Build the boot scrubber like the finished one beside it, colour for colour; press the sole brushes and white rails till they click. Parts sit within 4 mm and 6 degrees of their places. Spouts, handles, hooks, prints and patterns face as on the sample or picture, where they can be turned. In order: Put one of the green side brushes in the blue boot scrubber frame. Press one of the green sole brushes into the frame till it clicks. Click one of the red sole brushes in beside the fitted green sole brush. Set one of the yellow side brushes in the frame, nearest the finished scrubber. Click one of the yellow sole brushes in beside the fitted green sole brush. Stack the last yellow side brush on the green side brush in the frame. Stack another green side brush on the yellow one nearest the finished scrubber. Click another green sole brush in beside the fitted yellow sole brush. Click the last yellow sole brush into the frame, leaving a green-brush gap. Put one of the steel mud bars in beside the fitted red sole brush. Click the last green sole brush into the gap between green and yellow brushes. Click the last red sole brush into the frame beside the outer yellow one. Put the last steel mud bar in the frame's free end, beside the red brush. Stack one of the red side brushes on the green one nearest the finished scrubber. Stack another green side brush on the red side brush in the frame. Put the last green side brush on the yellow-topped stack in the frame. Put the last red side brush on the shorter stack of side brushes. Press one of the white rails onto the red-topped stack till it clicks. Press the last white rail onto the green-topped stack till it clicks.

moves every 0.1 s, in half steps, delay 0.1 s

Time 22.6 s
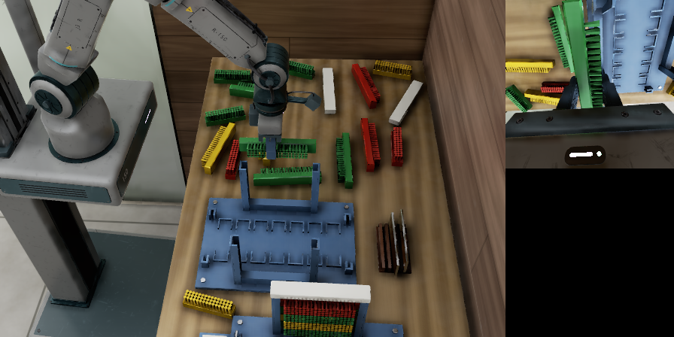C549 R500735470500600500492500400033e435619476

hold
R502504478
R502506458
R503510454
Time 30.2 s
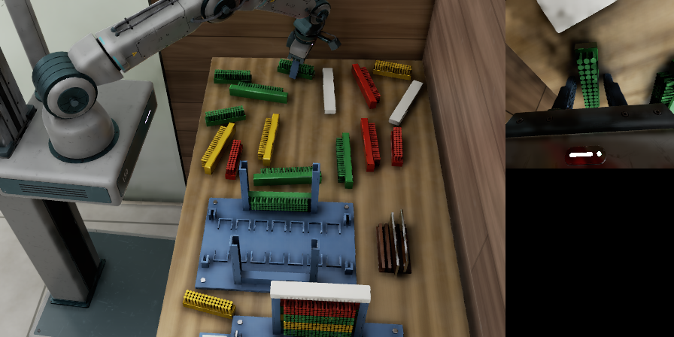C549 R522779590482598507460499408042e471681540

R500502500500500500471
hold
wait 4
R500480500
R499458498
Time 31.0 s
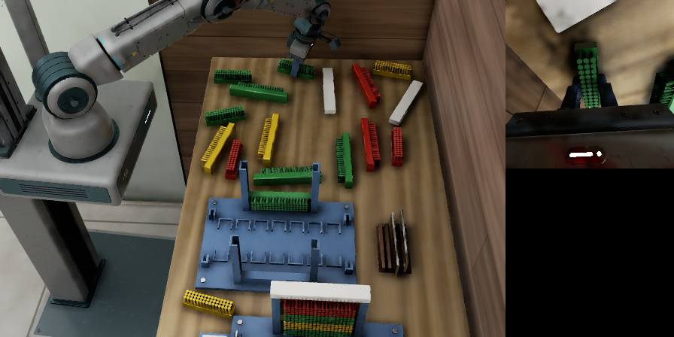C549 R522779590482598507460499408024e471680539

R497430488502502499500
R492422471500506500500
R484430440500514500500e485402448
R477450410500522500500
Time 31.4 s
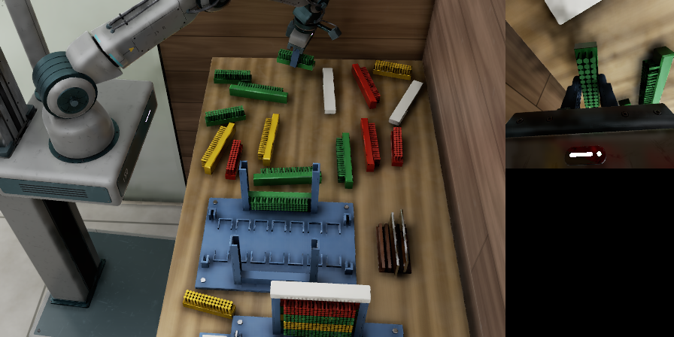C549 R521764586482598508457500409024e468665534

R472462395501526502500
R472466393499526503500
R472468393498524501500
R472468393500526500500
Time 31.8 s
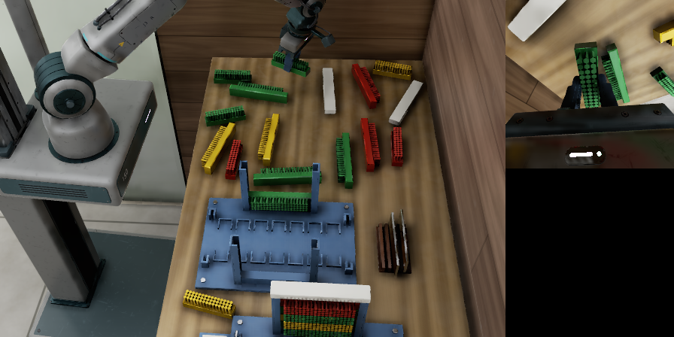C549 R515756565484598511442500419024e463646520

R471468391500526500500
R471468391498526501500
R472468393498524501500
R472468393501526502500
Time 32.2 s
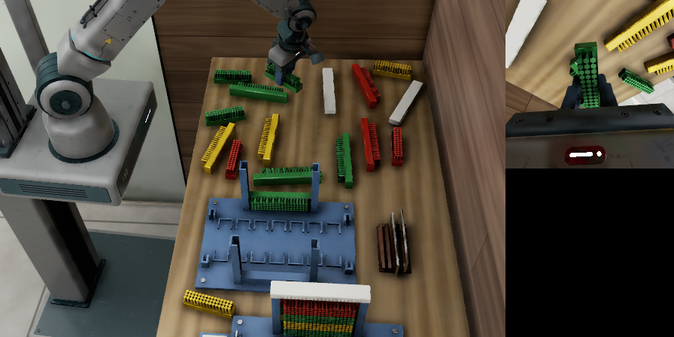C549 R509749543487598514428500431024e455633507

R473468390501526502500
R473470390500526500500
R472470393500524500500
R472468393498526501500
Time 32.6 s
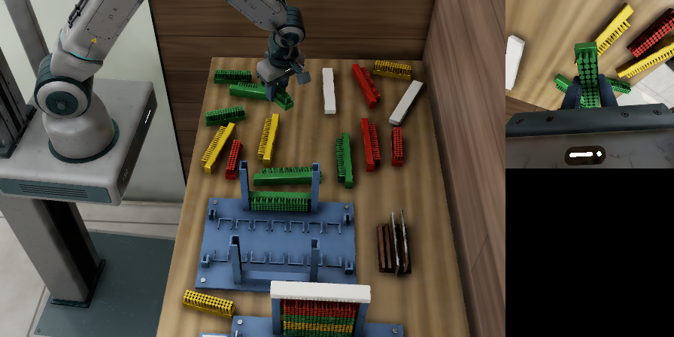C549 R504743523489598517418500443024e449626499

R473468392498526501500
R473468392500526500500
R473468392500524500500
R471470391500526500500
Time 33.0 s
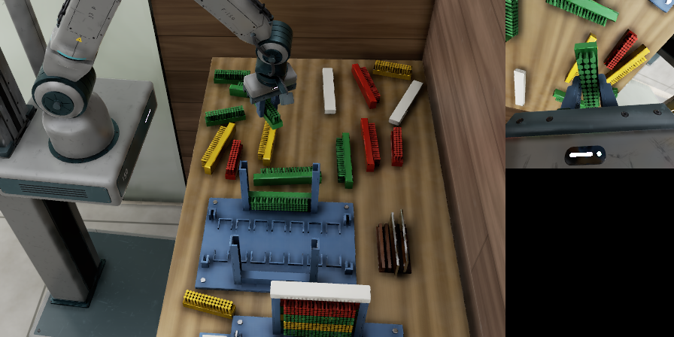C549 R497736498493598518408501462024e436618489

R471472391498526501500
R473476390498526501500
R472486388501526502500
R471496386501526502500
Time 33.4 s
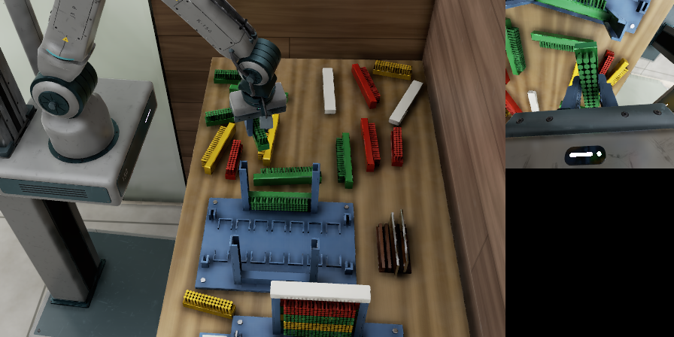C549 R491730476496598519402500479024e430615482

R471502386500526500500
R472506388498526501500
R475530400498524501500
R478558414500520500500
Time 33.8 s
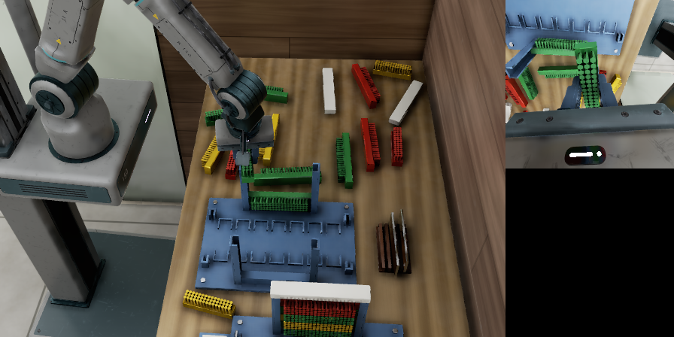C549 R485730453499598520400500498024e430617475

R485588437500514500500
R490604459500510500500e547542444
R494614479
R495610489497504499500
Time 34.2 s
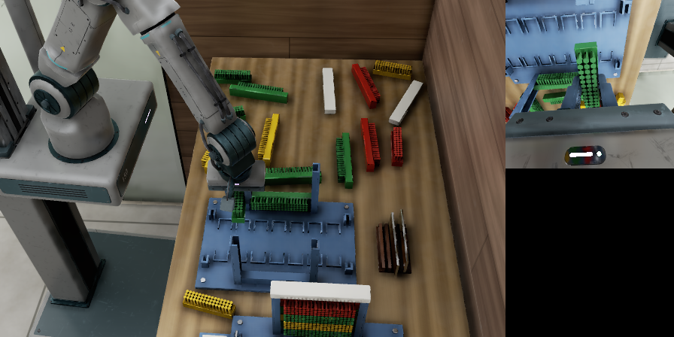C549 R482748441501598520400499508024e440626464

R498596496
R500580500
R501560502
R500542500
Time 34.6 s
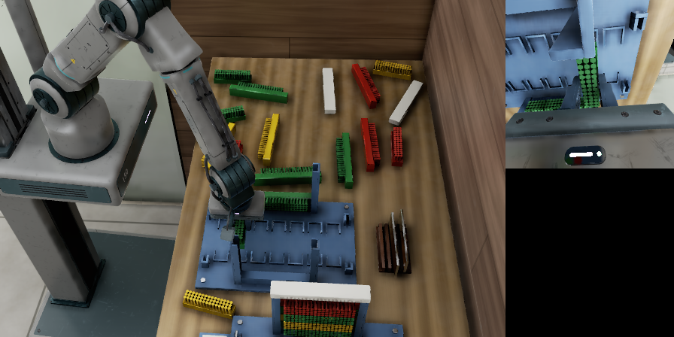C549 R481767440501598519400500508024e448635457

R500520500
R500508500
hold
hold
hold
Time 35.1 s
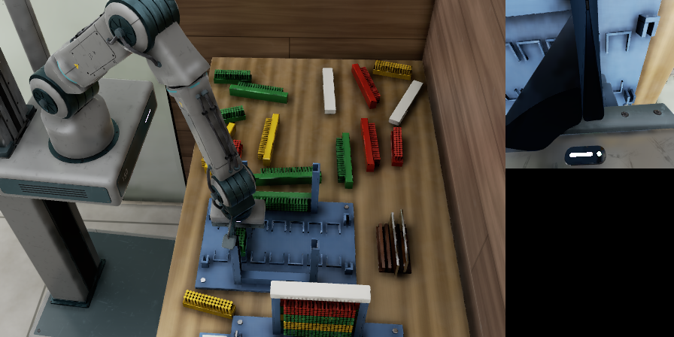C549 R482771440502598519400500509024e449636456

R496508502
R494514502
R496518502
R500518500
R501520502
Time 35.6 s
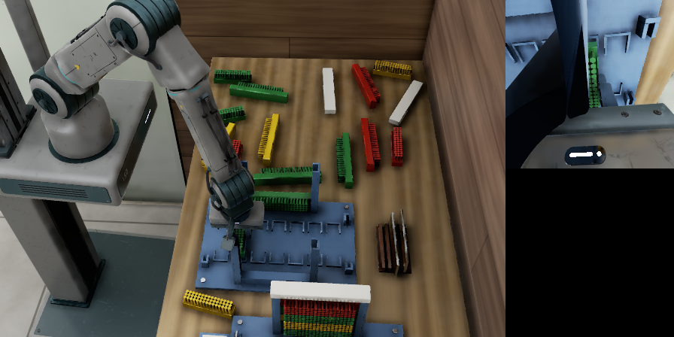C549 R481773440502598519400500508024e450638454

R500518500
R500518500
R500516500
R501522502
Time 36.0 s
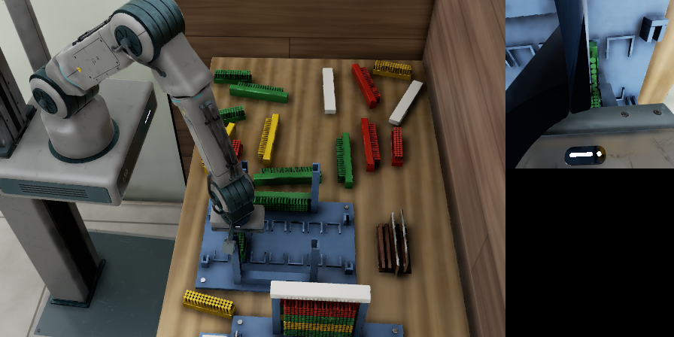C549 R481776441502598519400500508024e451640453

R499530503
R499532503
hold
hold
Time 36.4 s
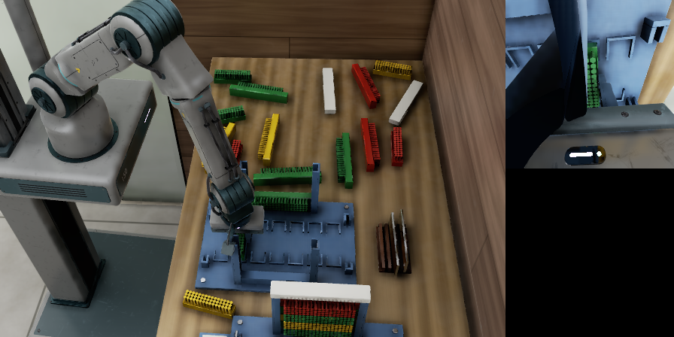C549 R481776441502598520400500508024e452640452

R500516500
R500506500500500500510
R500504500500500500506
R500502500
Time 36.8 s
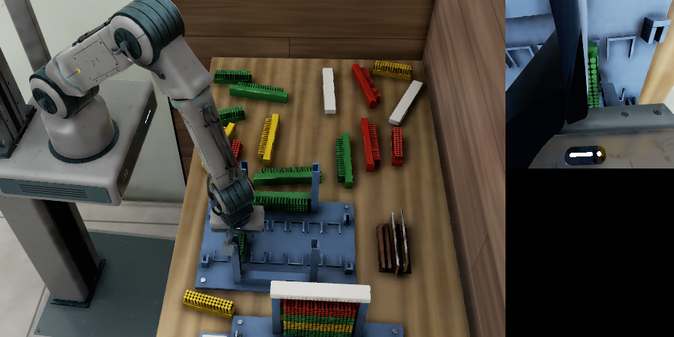C549 R481776441502598520400500509030e451640452

hold
hold
hold
R500482500
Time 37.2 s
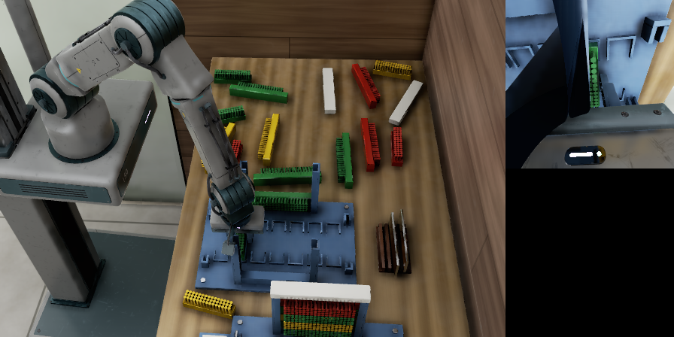C549 R481776441502598520400500508030e451640453

R500462500
R503444503
R510440509
R533446523
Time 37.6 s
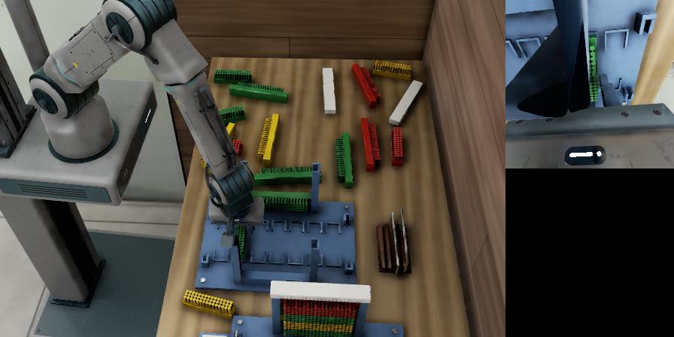C549 R481768441502598520400500509030e448635456

R553460539500502500514
R569472558
R576480571500502500500
R574484582500502500500
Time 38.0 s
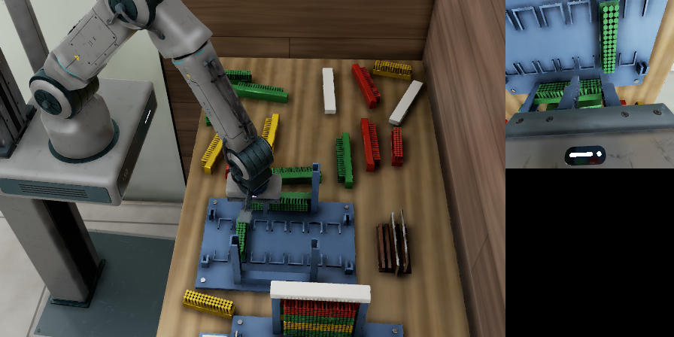C549 R495759452502598520400500510030e450631468

R564486588500504500500
R546490598500504500500
R523496605500504500500
R495504605500504500500
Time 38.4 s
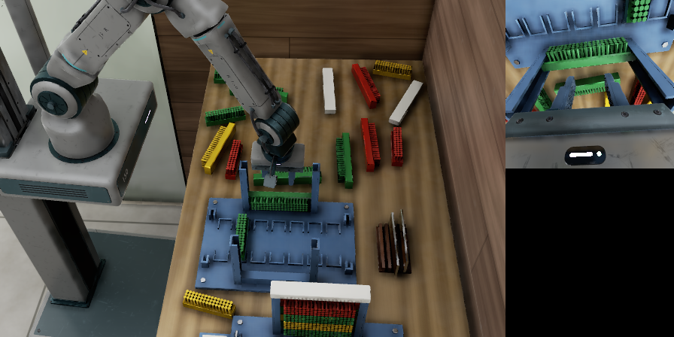C549 R505756472502598519401500512044e453631480

R467510600500504500500
R444514590502504499500
R426518579502504499500
R419520565500504500500
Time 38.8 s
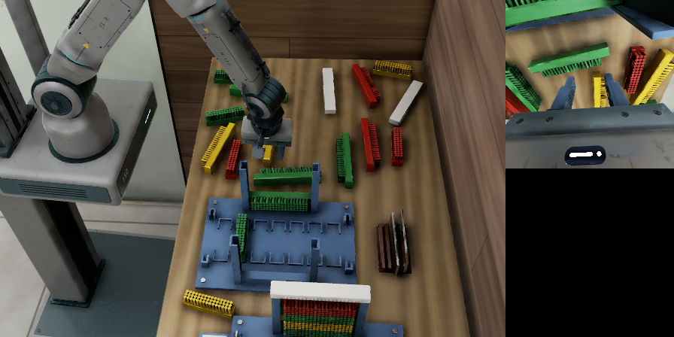C549 R495758491503598520401500515044e449627487

R416522558
R426522545500502500500
R438522534
R456524520
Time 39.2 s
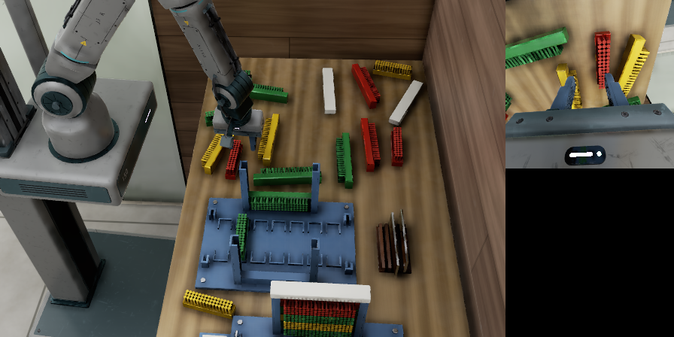C549 R480762501504598519401501517044e446624489

R472524511
R489516505
R496508502
hold
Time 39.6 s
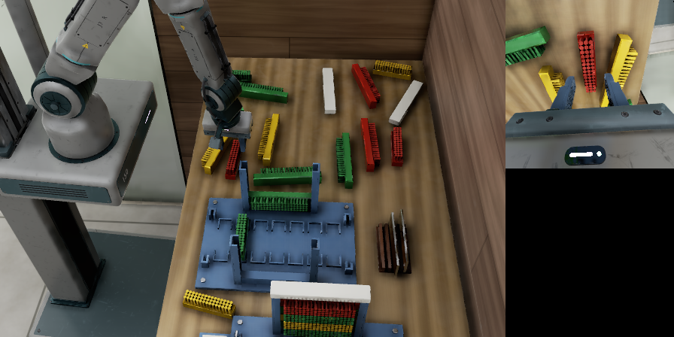C549 R476765502504598519401500517044e447625487

hold
R503512501
R503524503
R503544501
R502556499
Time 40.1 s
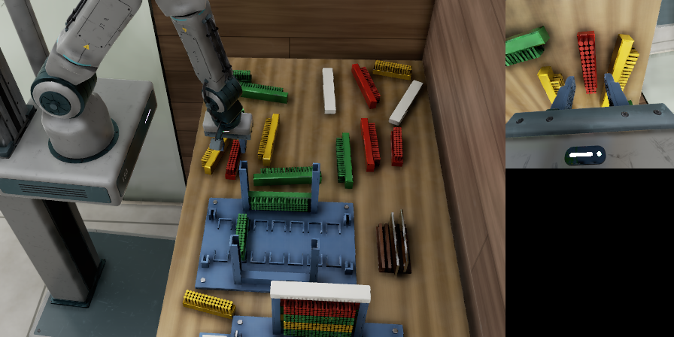C549 R477768503504598519401500517044e452629485

R500552500
R500540500
R500524500500502500500
R500512500
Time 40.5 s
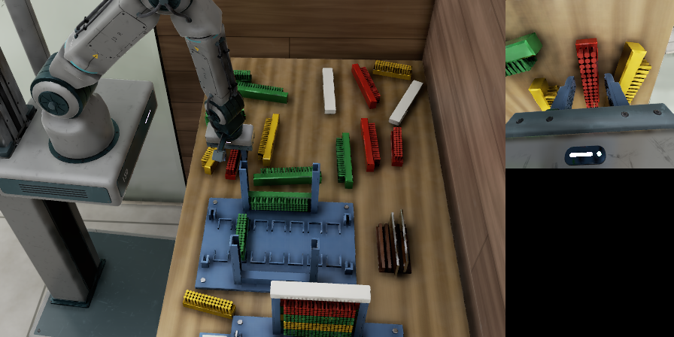C549 R477778503503598519401500517044e459636479

R500504500500500500500
hold
R500502500500500500460
R500502500500500500460
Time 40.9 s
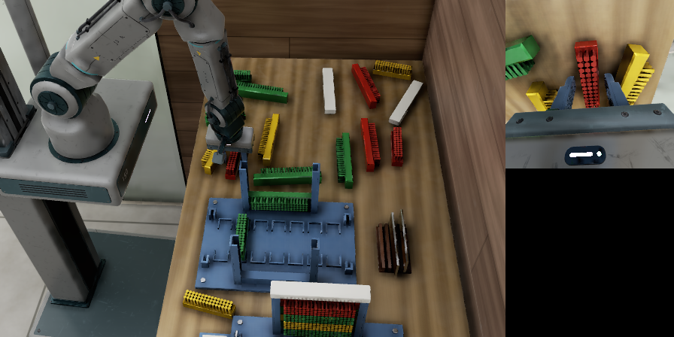C549 R477778503503598519401500517044e459636479

R500502500500500500468
hold
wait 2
R499482498
R497460497
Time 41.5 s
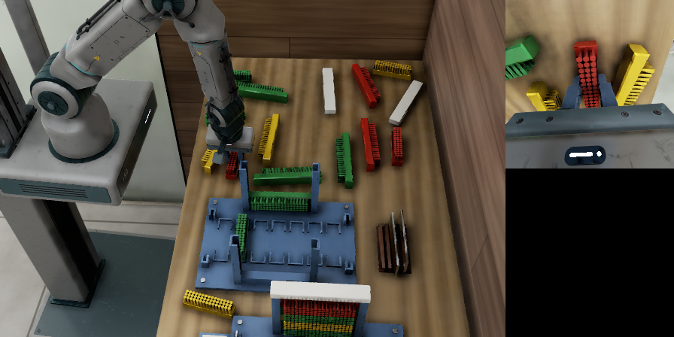C549 R477778503503598519401500517024e458635480

R484444483
R470440464500498500500
R454452439
R445470417500496500500
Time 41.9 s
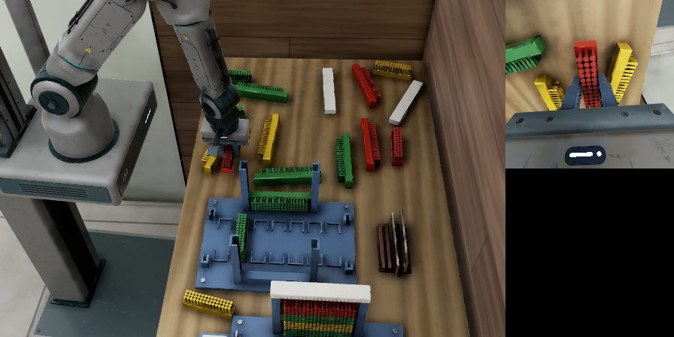C549 R473766498504598519401500516024e445625481

R448480404500496500500
R459482398500496500500
R472482395501496502500
R486484391499496503500e465490467
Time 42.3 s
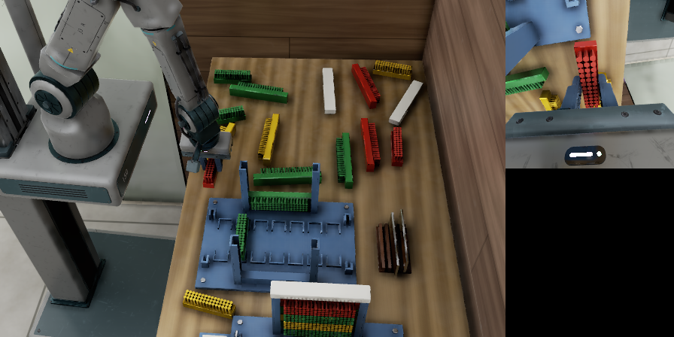C549 R463761478503598520401501514024e435621470

R504492388498494501500e481500464
R516500390
R530512397500496500500
R538524407500496500500
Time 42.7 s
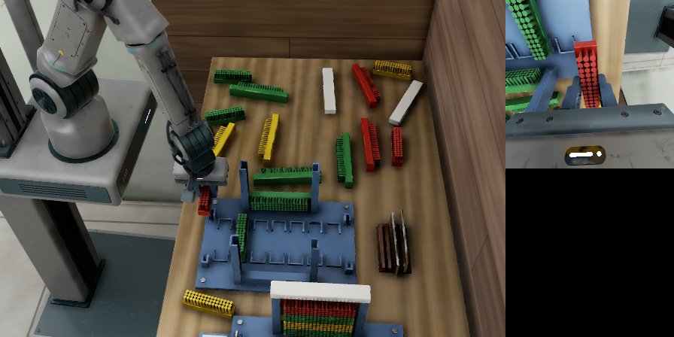C549 R463760459502598520401500511024e434622464

R535536427
R528542452
R515542474497498499500
R509536490
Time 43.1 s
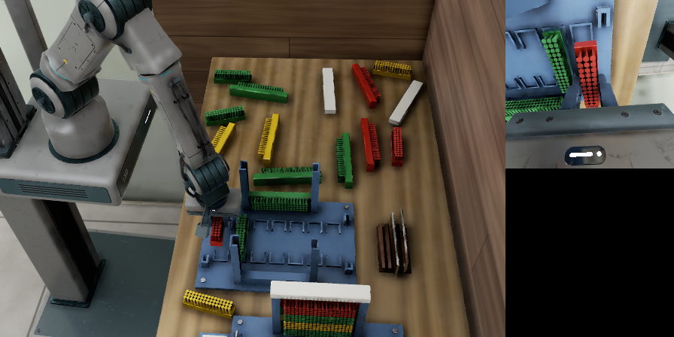C549 R470767442501598520400500509024e441631453

R504522498
hold
hold
hold
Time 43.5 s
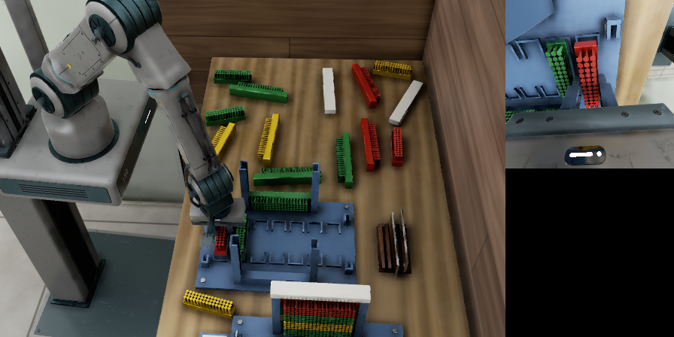C549 R471770442502598519400500508024e443633452

R498516501
R498528501
R499530503
R500522500
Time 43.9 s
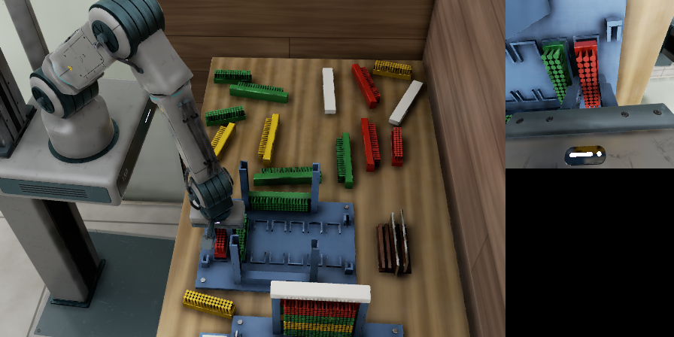C549 R471774442502598519400500508024e444636450

R498518501
R500518500
R500522500
R501530502
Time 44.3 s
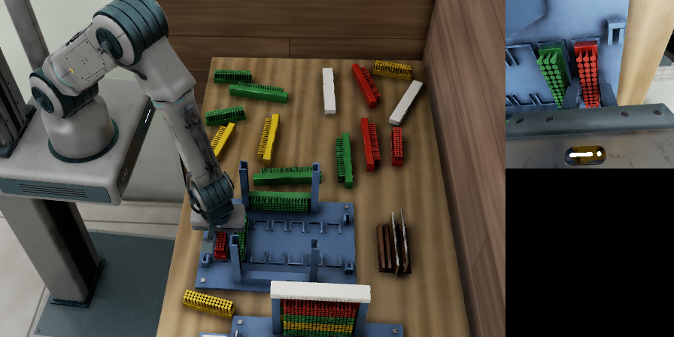C549 R471776442501598520400500508024e445637449

R501532502
hold
hold
R501518502
R500506500499500498510
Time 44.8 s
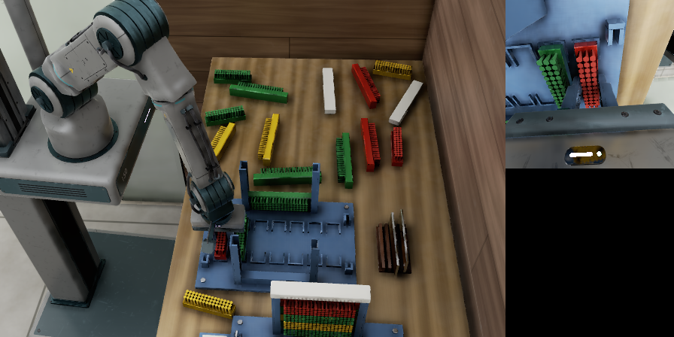C549 R471776442501598520400499508024e446637449

R500504500499500498506
R500502500
hold
hold
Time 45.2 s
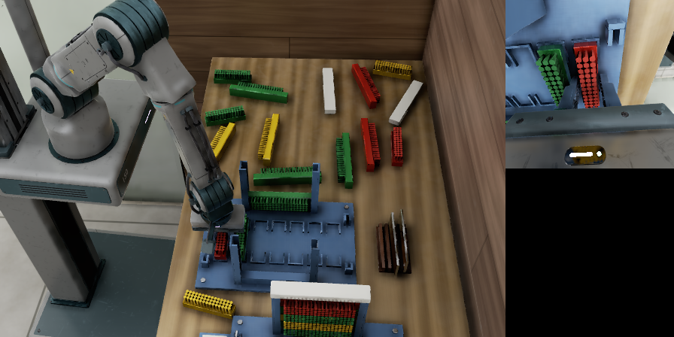C549 R470776442501598520400500508030e445637449

hold
R500482500
R501458502
R499430509500502500500
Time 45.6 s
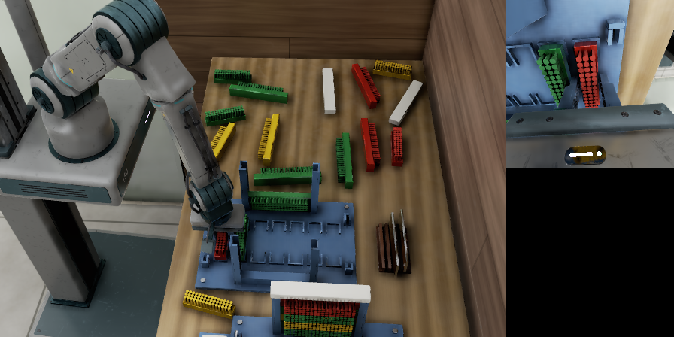C549 R471775442502598520400500508030e445636449

R499414520498502501500
R499404535496504500500
R496402549496506500522
R495402558496506502500
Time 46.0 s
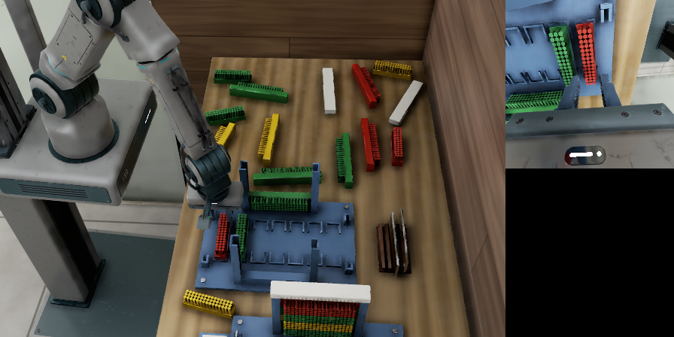C549 R470755447503598517401501510030e433620466

R497408562496506502500
R497430577494508502500
R495458595494512502500
R493496606494512502500
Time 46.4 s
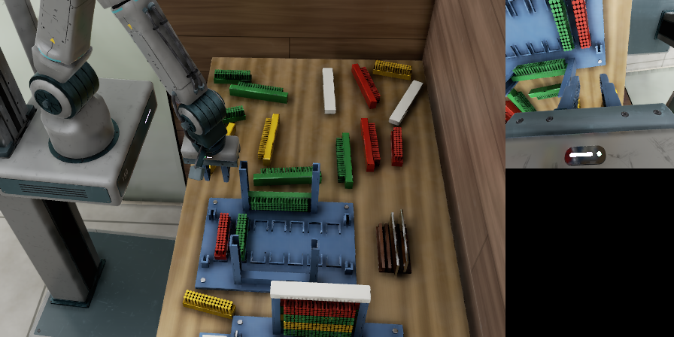C549 R470738461503599514401500516052e419612482

R493526606493512503500
R493546604493512503500
R493554604493512503500
R492556603494512500500
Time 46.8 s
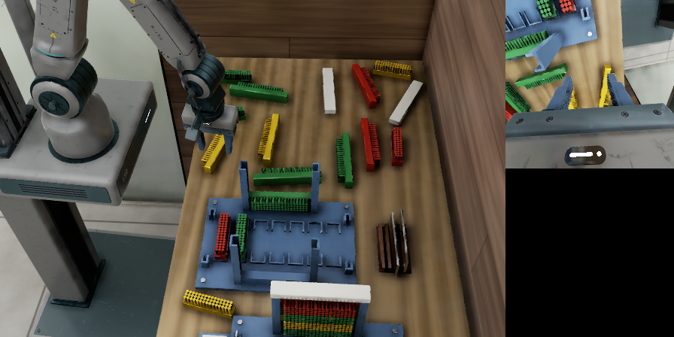C549 R468743483502600508403500524052e422612490

R494556602494510500500
R495554599493510503500
R493552595493512503500
R494548580494510502500
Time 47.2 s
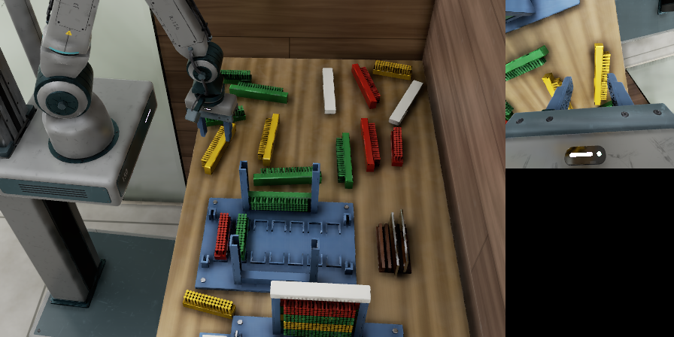C549 R467754504500600503405500532052e432617503

R495544562496508502500
R497538540
R499532524
R498518512500502500500
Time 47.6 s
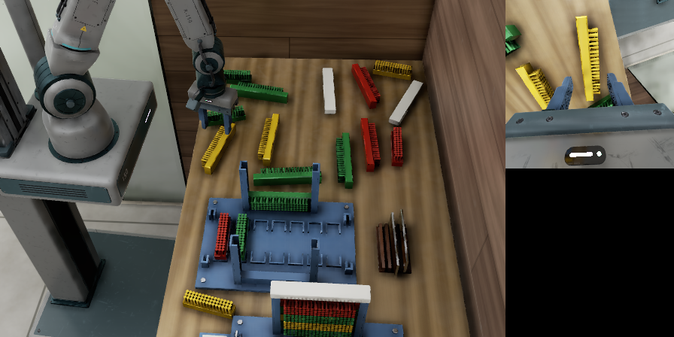C549 R467761515500600500407500536052e437621511

hold
R500502500
hold
hold
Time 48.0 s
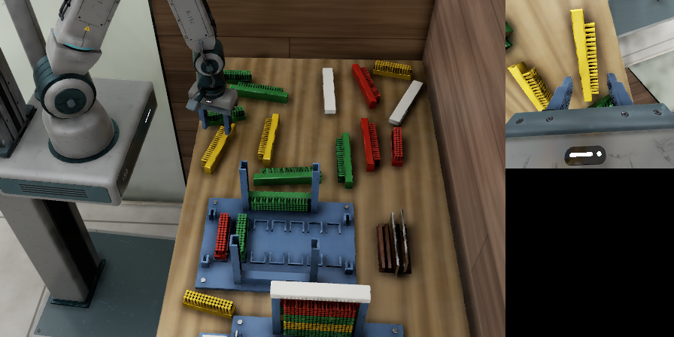C549 R466763517500600500407500537052e439622513

hold
R503520501
R505540502
R505558502
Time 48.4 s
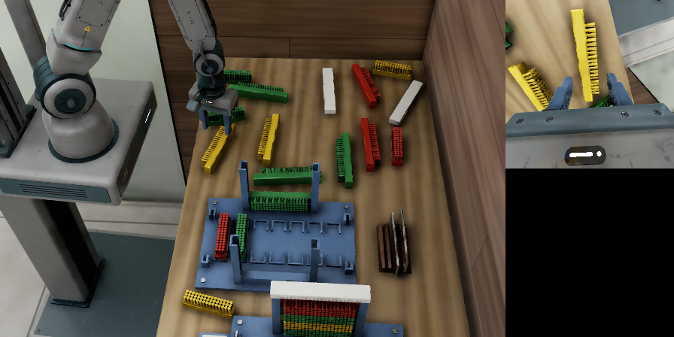C549 R467766517500600500407500537052e443625513

R505562502
R502554499
R500540500
R500522500
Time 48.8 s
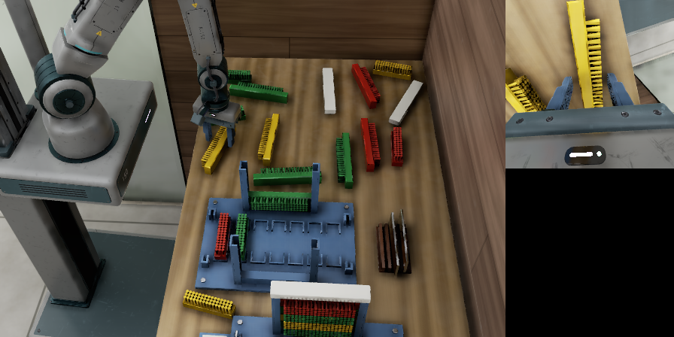C549 R468777517499600500407500537052e453633515

R500512500
hold
hold
hold
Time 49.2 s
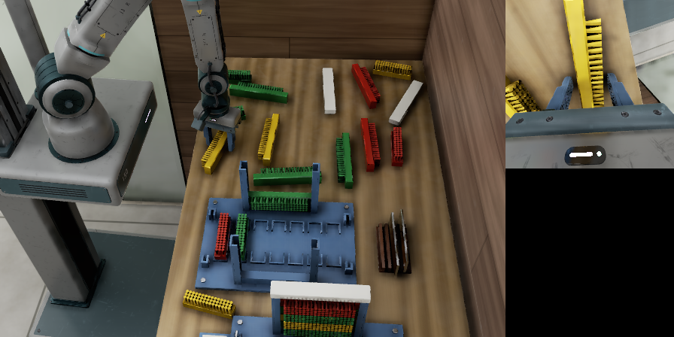C549 R468779517500600500407500537052e454634515

R500502500500500500460
R500502500500500500460
R500502500500500500460
R500502500500500500490
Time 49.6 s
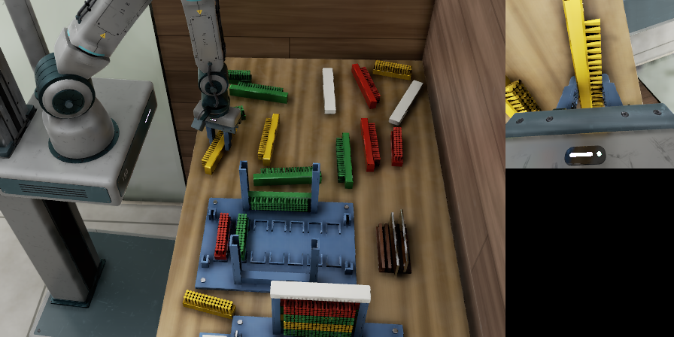C549 R468779517500600500407500537033e454634515

R500502500500500500490
R500502500500500500490
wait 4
R500480496
R504458488500504500500
R512440467500512500500
R522432448500520500500e442444452
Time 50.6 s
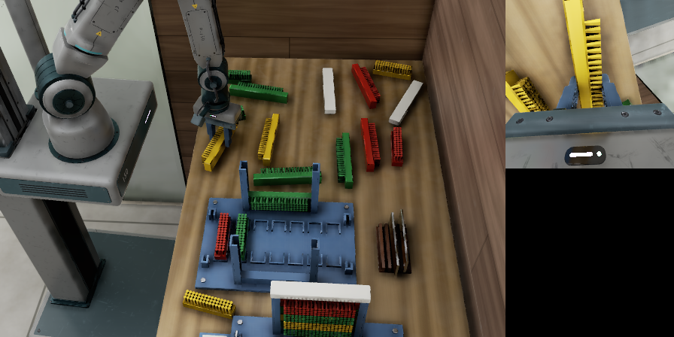C549 R469771514500600500408500540033e448628512

R529424432500526500500
R531422423500530500500
R533422422500532500500
R535422421498532501500
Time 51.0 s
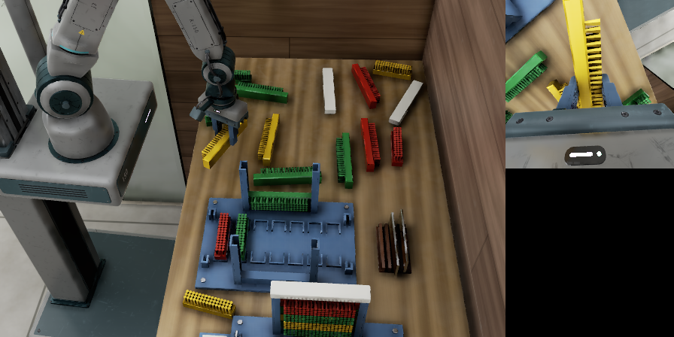C549 R474757501500600501417500556033e439620504

R534420419498532501500
R534422419500532500500
R536430414500534500500
R539442411500534500500
